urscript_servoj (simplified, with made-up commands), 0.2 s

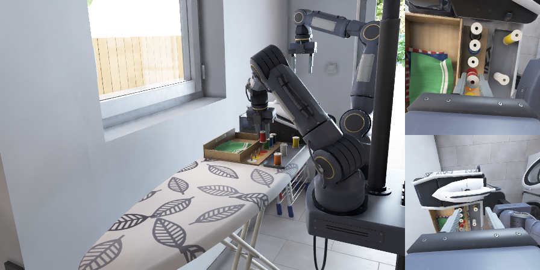R joints 6 -5 -3 74 -21 107 -106, 323 -395 1245, 0 0 -100, -100 -1 0, 60. L joints -30 48 22 82 -24 58 -31, 416 -157 1001, 0 -25 -97, -100 0 0, 27. Torso joints 511. Base. Camera -86 1187 1399, 49 -83 -26, -87 -50 -5
right: servoj([0.0969, -0.0806, -0.0490, 1.2853, -0.3713, 1.8631, -1.8479])
right: rq_move(116)
left: servoj([-0.5203, 0.8338, 0.3830, 1.4343, -0.4112, 1.0201, -0.5415])
left: rq_move(192)
set_torso([0.511])
set_base([0.000, 0.000, 0.0000])

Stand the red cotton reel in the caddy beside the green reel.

left: servoj([-0.5172, 0.8417, 0.3784, 1.4390, -0.4160, 1.0065, -0.5424])
left: rq_move(199)
